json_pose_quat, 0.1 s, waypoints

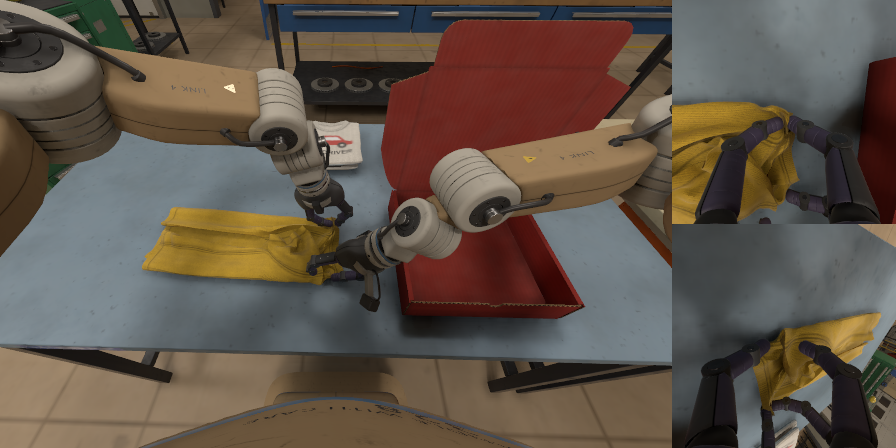R 333 18 29, 14 57 -81, -3 82 57, 33, tips 0 -24 146, 0 25 147. L 462 6 28, 17 -21 -96, -4 -98 21, 2, tips 0 11 145, 0 -8 145. Base. Head 0 52. Camera 105 -1 483, 61 0 -79, 0 -100 0
{"right": {"position": [0.333, 0.018, 0.029], "rotation": [0.071, 0.008, 0.951, 0.299], "gripper": 0.033, "thumb": [0.000, -0.024, 0.146], "index": [0.000, 0.025, 0.147]}, "left": {"position": [0.462, 0.006, 0.028], "rotation": [0.107, 0.991, -0.009, 0.085], "gripper": 0.002, "thumb": [0.000, 0.011, 0.145], "index": [0.000, -0.008, 0.145]}, "base": [0.000, 0.000, 0.000], "head": [-0.001, 0.907]}

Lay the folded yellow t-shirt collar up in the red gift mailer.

{"right": {"position": [0.336, 0.033, 0.027], "rotation": [0.072, 0.010, 0.951, 0.299], "gripper": 0.037, "thumb": [0.000, -0.027, 0.147], "index": [0.000, 0.025, 0.146]}, "left": {"position": [0.462, 0.007, 0.028], "rotation": [0.108, 0.990, -0.009, 0.085], "gripper": 0.000, "thumb": [0.000, 0.005, 0.143], "index": [0.000, -0.002, 0.142]}, "base": [0.000, -0.001, 0.000], "head": [-0.006, 0.897]}
